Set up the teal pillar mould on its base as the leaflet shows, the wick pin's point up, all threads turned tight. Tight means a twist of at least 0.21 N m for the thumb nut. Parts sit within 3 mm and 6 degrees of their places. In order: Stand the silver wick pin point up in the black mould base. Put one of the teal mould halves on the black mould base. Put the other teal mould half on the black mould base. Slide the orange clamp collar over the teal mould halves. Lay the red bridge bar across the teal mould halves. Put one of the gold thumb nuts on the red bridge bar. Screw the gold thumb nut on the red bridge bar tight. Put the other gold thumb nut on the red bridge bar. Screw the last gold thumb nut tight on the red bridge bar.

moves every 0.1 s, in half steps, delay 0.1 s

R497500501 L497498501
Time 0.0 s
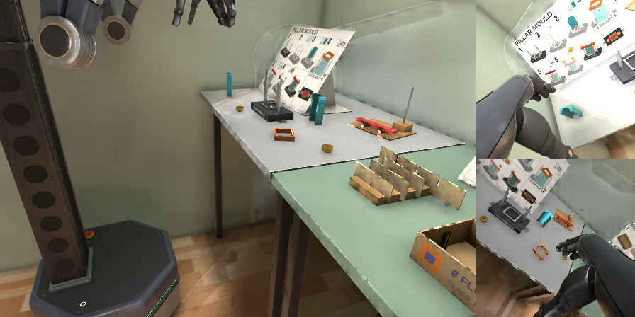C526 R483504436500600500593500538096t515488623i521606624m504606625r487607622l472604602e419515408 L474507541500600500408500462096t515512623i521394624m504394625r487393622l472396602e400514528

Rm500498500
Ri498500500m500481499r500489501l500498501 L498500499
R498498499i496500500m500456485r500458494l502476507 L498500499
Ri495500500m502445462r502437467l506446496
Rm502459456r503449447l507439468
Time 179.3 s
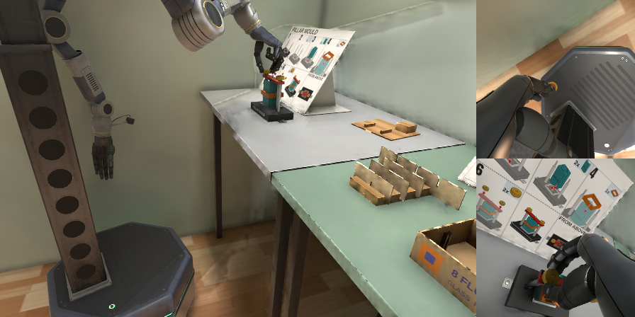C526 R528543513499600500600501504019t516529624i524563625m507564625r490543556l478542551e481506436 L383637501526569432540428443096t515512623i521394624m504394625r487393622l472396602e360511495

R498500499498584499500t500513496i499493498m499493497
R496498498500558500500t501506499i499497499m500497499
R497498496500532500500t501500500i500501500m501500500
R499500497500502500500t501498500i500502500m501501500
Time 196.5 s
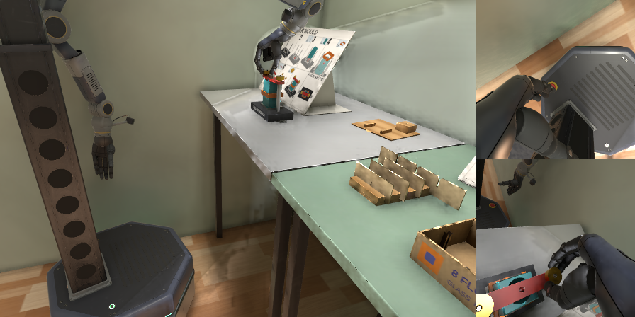C526 R528544512500600499416501554018t515532623i523565624m506567624r490540563l479539557e505479443 L383637501526569432540428443096t515512623i521394624m504394625r487393622l472396602e360511495

R496498498500592500500t502524490i499489496m499485494r500500497l500500498
R496498498501592498500t503527488i498487496m499483493l500500498
R497498501501594498500t503529487m499482492r500501497l500500498e461536433
R497498501501592498500t503532486i497483495m499479492l500501498
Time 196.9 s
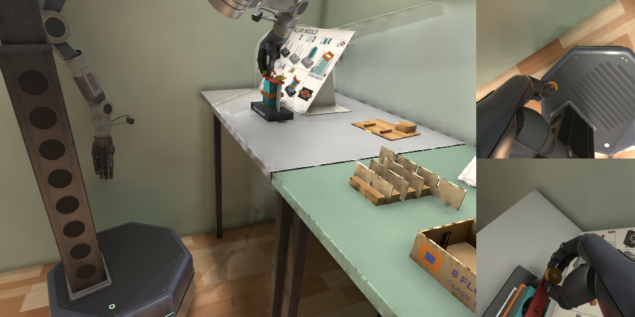C526 R527544512500600499470500596018t515533623i524564624m506567625r490540560l479540554e499490423 L383637501526569432540428443096t515512623i521394624m504394625r487393622l472396602e360511495

R498498499500590500500r500501498l500501498
R500498500502586501500
R500498500500580500500t503532485i498483494r500501499l500501499
R501496498500562500500
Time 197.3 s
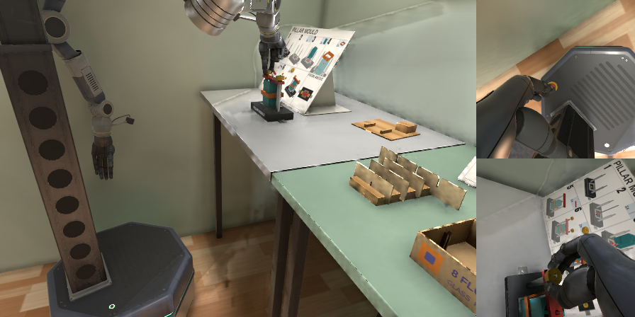C526 R527544512500600500537500593017t516532623i523564625m504565625r490541557l478541552e490497416 L382637501526569432540428443096t515512623i521394624m504394625r487393622l472396602e360511495

R501496498501530498500t502530486i498485494m502481491r499501499
R501496498499508497500t500523491i498489496m502485494r499501499l500500499
Rt500524491i498488496
Rt501528488i498487495m499483493r500501499
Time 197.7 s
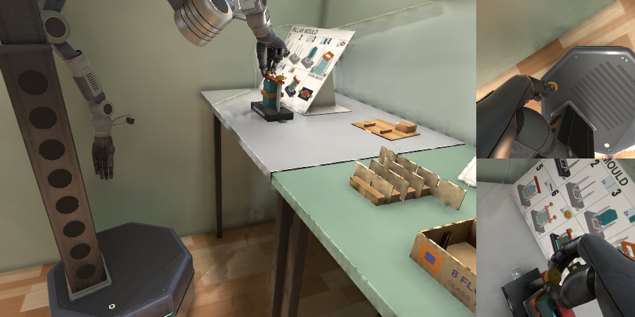C526 R527543513500600501562499579018t515532623i523564625m507566625r490542556l478542551e486502418 L383637501526569432540428443096t515512623i521394624m504394625r487393622l472396602e360511495

R501498498500520500500t502534484i498484494m499481491
R501498498499562502500e485518533
R501496498500572500500
R501496498501542498500t501527489i498488496m499483493
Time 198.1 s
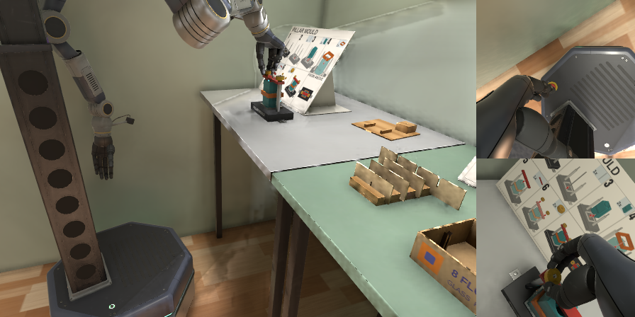C526 R527544513499600500577500564018t515532623i524563624m507566625r490543555l478542550e484504421 L383637501526569432540428443096t515512623i521394624m504394625r487393622l472396602e360511495

Rt502525490i498490496m499485493
Rm499485494
Rt503529488i497488496m498483493
R500498496498520499500t504534484i497485495m498480491
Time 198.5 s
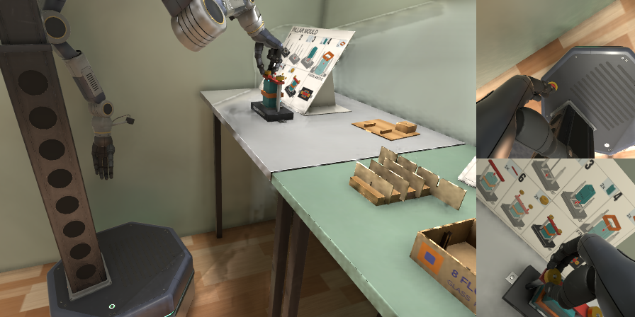C526 R527544513500600501588500548018t514531624i524563624m507566625r490543555l478542550e483505424 L383637501526569432540428443096t515512623i521394624m504394625r487393622l472396602e360511495

R502498496497562501500
R501496498500574500500i498484494e511494558
R500496496501542498500
hold
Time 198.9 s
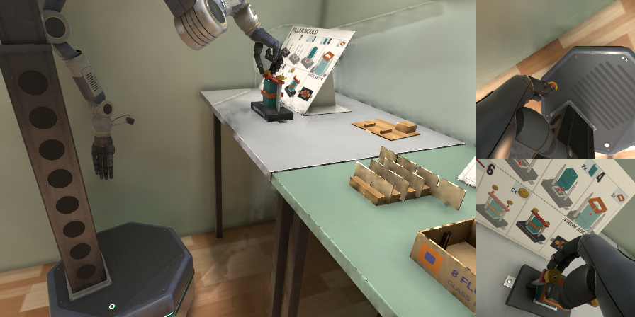C526 R527544513500600501599500516017t513532623i524562625m506566626r490543555l478542550e483505432 L382637501526569432540428443096t515512623i521394624m504394625r487393622l472396602e360511495

hold
R500498496499544502500
R502498496499582502500t507534484i496486494
R499496497498560499500
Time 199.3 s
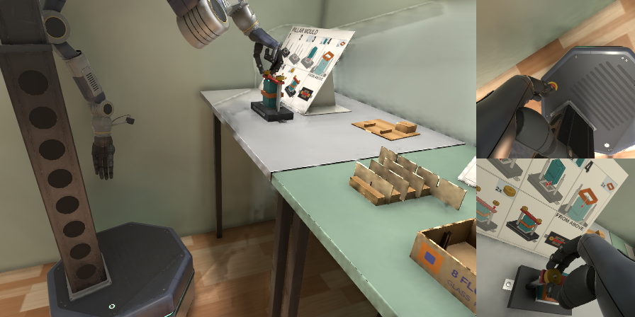C526 R527544513500600501600500497016t512532623i525562624m506565625r490543555l478542550e484504437 L383637501526569432540428443096t515512623i521394624m504394625r487393622l472396602e360511495

R498496495498522499500
R499496493t511533485
hold
Rt509526490i497490496m500485493
